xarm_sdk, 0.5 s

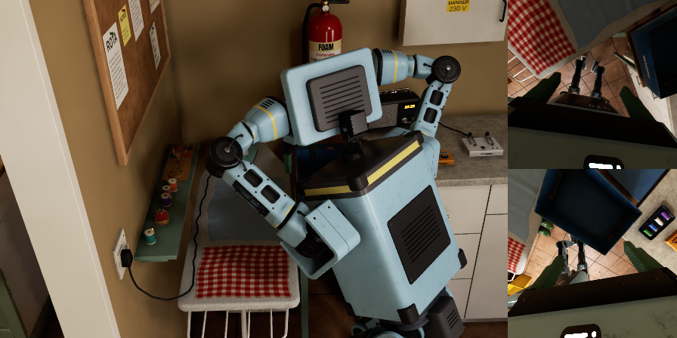R 322 -290 1186, 0 0 -100, 0 -100 0, 110. L 298 19 1178, 0 0 -100, 0 -100 0, 110. Base. Camera -672 1192 2095, 61 -60 -52, -73 -68 -6
right.set_servo_cartesian([321.5, -289.6, 1186.4, -179.9, 0.0, 0.0])
right.set_gripper_position(850)
left.set_servo_cartesian([298.3, 19.3, 1177.9, -179.9, 0.0, 0.0])
left.set_gripper_position(850)
base.move(0.0, 0.0, 0.0)

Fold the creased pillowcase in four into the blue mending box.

right.set_servo_cartesian([321.7, -288.1, 1186.7, -179.9, 0.0, 0.0])
left.set_servo_cartesian([298.5, 20.8, 1177.8, -180.0, 0.0, 0.0])
base.move(17.8, -23.9, 0.4)
